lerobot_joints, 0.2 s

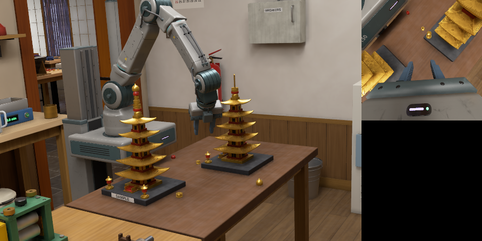R joints -1 29 -13 112 24 68 19, 444 7 200, -35 36 -86, 71 70 0, 45. Torso joints 528. Base. Camera 1372 -1443 631, -56 80 -22, 82 57 -6
{"j1.pos": -1.3, "j2.pos": 28.7, "j3.pos": -12.8, "j4.pos": 111.6, "j5.pos": 24.4, "j6.pos": 68.4, "j7.pos": 19.4, "grip.pos": 41, "t1.pos": 528.2, "forward.pos": 0.0, "left.pos": 0.0, "turn_left.pos": 0.0}

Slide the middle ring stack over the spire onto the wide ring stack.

{"j1.pos": 3.6, "j2.pos": 35.0, "j3.pos": -13.5, "j4.pos": 110.1, "j5.pos": 21.5, "j6.pos": 65.2, "j7.pos": 10.6, "grip.pos": 41, "t1.pos": 528.2, "forward.pos": 0.0, "left.pos": 0.0, "turn_left.pos": 0.0}
